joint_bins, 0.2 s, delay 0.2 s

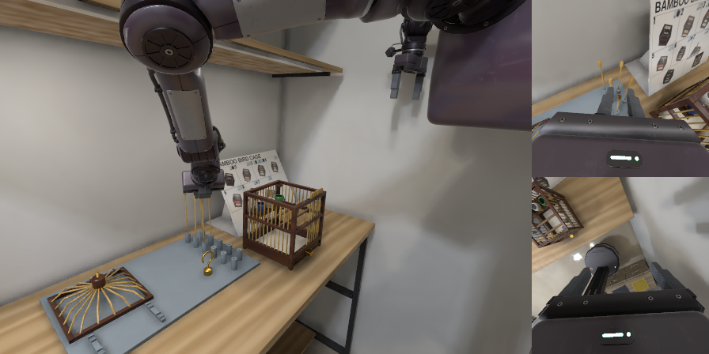R joints -17 139 23 111 -68 42 138, 440 -312 528, 0 0 -100, 0 -100 0, 110. L joints 68 59 -108 83 -2 -12 92, 639 319 212, 74 -17 -65, -22 -98 1, 24. Torso joints 944. Base. Camera -111 544 487, 83 -50 -27, -51 -86 4

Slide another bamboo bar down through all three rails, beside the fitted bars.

128 128 128 128 128 128 128 255 128 128 128 127 128 129 128 16 128 128 128 128
